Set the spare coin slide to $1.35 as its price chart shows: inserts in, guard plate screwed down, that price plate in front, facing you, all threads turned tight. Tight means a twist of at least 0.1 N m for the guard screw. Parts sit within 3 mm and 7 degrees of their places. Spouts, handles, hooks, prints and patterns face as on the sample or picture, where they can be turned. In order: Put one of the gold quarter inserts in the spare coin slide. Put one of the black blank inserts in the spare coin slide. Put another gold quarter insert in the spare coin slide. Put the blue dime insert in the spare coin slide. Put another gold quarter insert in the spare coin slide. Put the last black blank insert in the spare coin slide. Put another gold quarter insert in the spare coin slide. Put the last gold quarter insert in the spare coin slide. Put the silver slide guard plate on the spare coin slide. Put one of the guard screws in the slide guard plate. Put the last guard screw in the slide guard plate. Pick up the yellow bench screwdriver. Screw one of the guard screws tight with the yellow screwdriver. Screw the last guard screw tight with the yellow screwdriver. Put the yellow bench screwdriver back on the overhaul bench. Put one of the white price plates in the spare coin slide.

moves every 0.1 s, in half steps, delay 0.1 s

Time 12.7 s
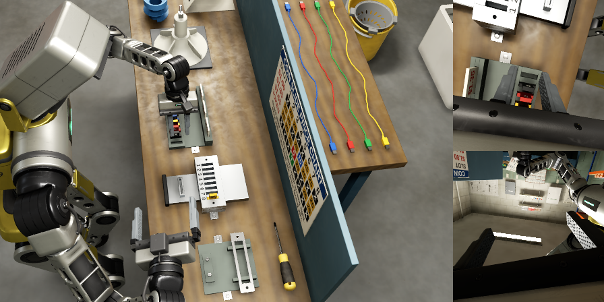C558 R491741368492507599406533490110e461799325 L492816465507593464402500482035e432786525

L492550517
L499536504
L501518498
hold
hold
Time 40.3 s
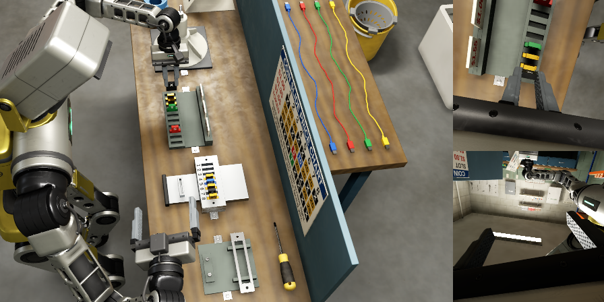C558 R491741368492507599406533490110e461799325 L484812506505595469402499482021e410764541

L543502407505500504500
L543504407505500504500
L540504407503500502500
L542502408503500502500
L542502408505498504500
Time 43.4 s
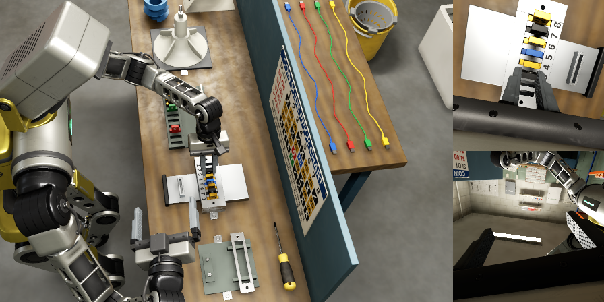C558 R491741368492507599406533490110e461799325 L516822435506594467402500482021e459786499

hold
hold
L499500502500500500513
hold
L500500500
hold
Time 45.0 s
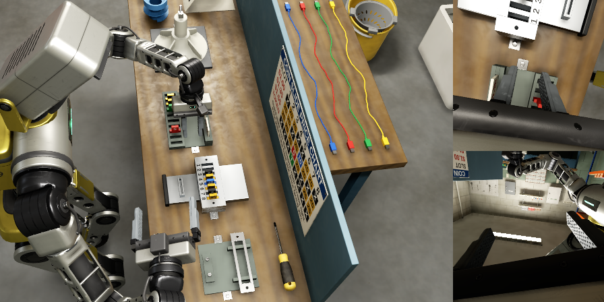C558 R491741368492507599406533490110e461799325 L501815465506594468402500482034e443783521

L454500591
L457500591
L457502591502500501500
L454502591
L458514582
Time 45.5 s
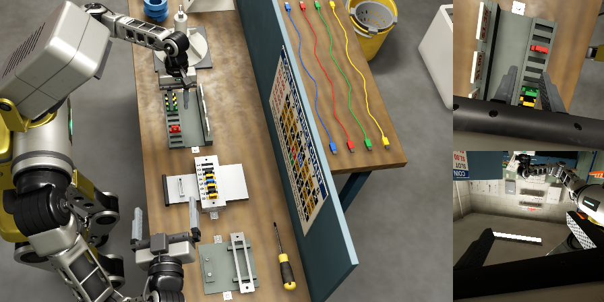C558 R491741368492507599406533490110e461799325 L489815489505595468402500482034e423775535

L470538563
L483554540
L494552518
L499536504
L501516498501500498500
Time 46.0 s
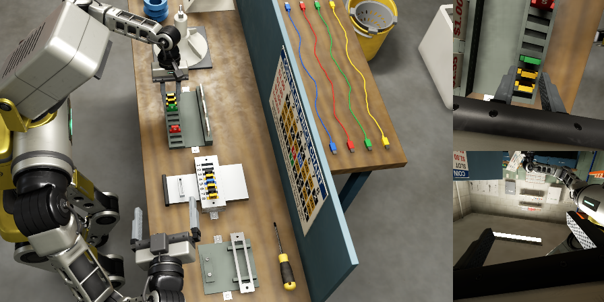C558 R491741368492507599406533490110e461799325 L484826501505595468402499482034e412770539

hold
hold
hold
L500500500500500500466
hold
hold
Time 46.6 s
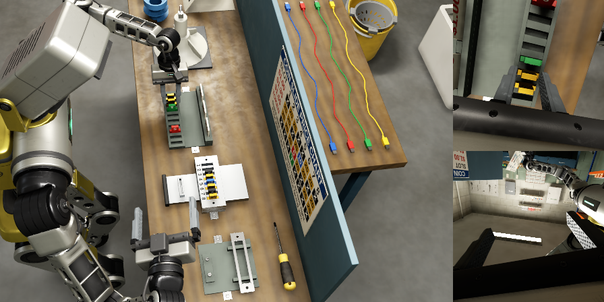C558 R491741368492507599406533490110e461799325 L484827501506595468402500482030e412771539

hold
L500484500
L500456500
L503434492
L509426479502500501500
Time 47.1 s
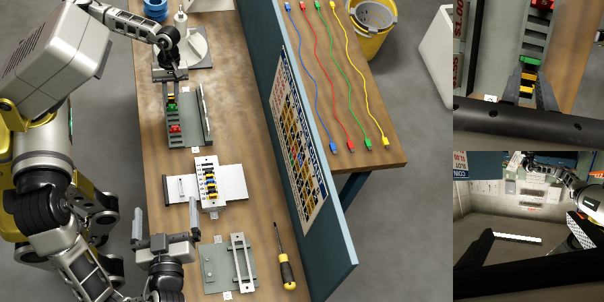C558 R491741368492507599406533490110e461799325 L484823501506595468402500482022e412769539

L522444456503500502500
L536474432505500504500
L544498415505500504500
L545504411505500504500
L545504411505500504500
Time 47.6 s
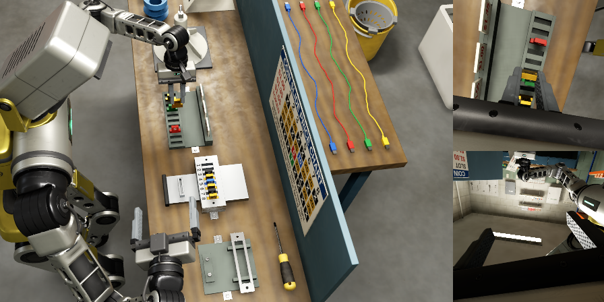C558 R491741368492507599406533490110e461799325 L491812487504596472402498482022e426774535

L547504412506500502500
L547504412506500502500
L544502412505500504500
L544502412506500505500e574512426
L544502412506500502500e573496427
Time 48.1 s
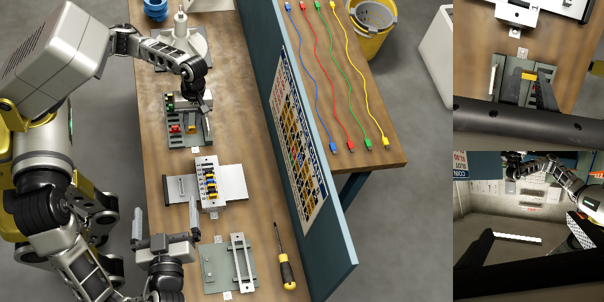C558 R491741368492507599406533490110e461799325 L503813464500597477402496482022e448780519

L543504414506500502500e568482434
L543504417506498502500e562478431
L536510429503498502500
L524518450502500501500
L511518473
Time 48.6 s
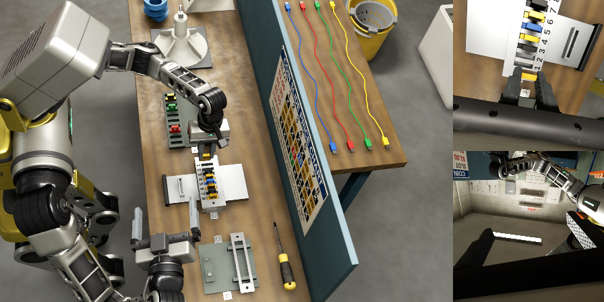C558 R491741368492507599406533490110e461799325 L514814441497598482402493481022e465777500

L503508490
hold
hold
hold
L500504500
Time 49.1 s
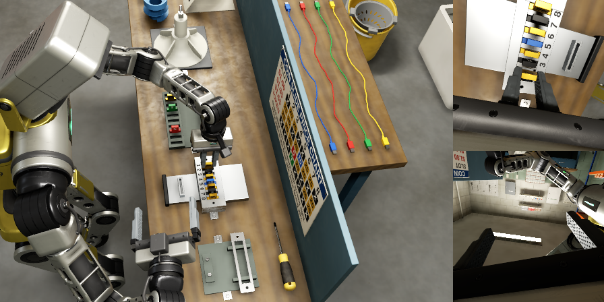C558 R491741368492507599406533490110e461799325 L515817438497598482402493481022e466778497

L501508498
L504508498
L505504497
L502504497497500495500
L498504499492502491500
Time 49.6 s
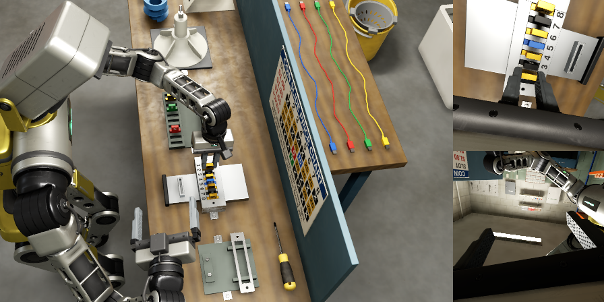C558 R491741368492507599406533490110e461799325 L516818438497598482402493481022e467778496

L496508502481502488500
L496512505474500487500
L496516505482500491500
L499518502
L498514499
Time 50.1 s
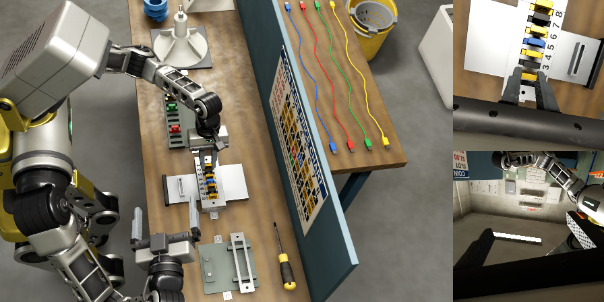C558 R491741368492507599406533490110e461799325 L515821438506595468402500482022e460783503

hold
hold
hold
L500500500500500500513
hold
hold
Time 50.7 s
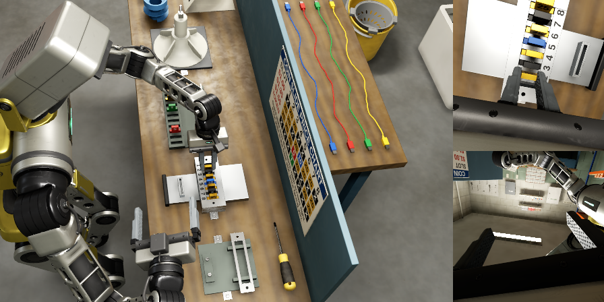C558 R491741368492507599406533490110e461799325 L515822438506595469402500482034e459783503

hold
L499496502
L496474512
L490452525
L476460553
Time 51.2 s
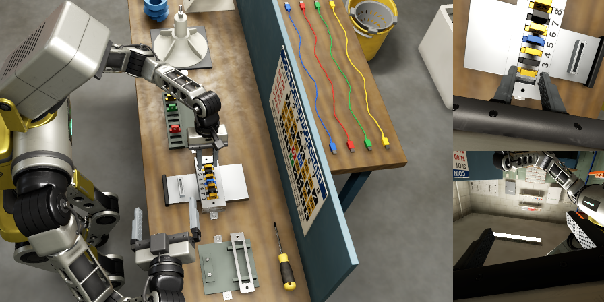C558 R491741368492507599406533490110e461799325 L514819440506595469402500482035e459783504

L464482578
L455498592e438500569
L454502594
L453502592
L455500592
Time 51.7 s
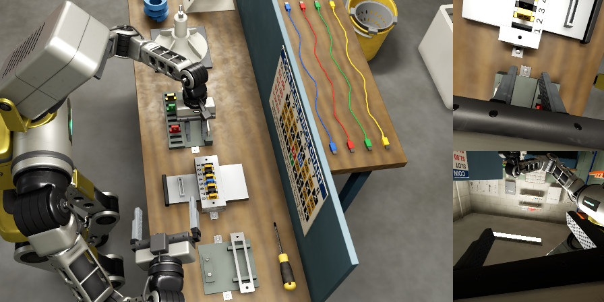C558 R491741368492507599406533490110e461799325 L504815462506595469402501482035e447781520

L455500592502500501500
L454502594
L454502594
L455500592
L455500592
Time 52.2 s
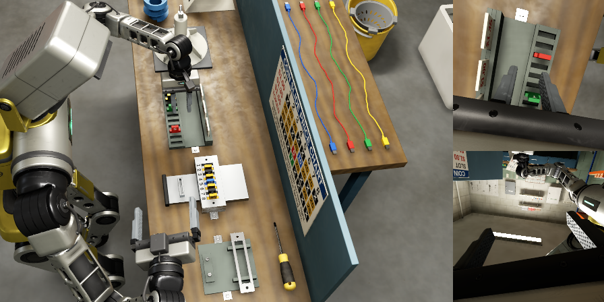C558 R491741368492507599406533490110e461799325 L492815486506595469402501482035e427773535

L455506589
L463526576
L475548554
L488554529
L497546510502500501500
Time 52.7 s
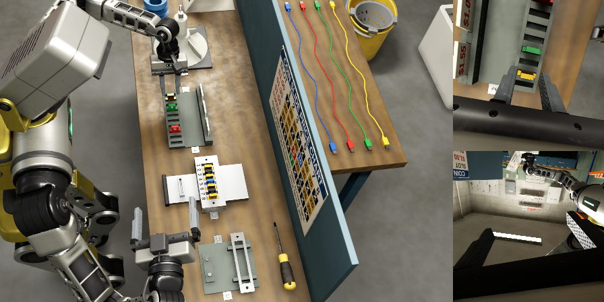C558 R491741368492507599406533490110e461799325 L483822506506595469402500482035e411764541

L500528500
L501510498
hold
hold
L500500500500500500466
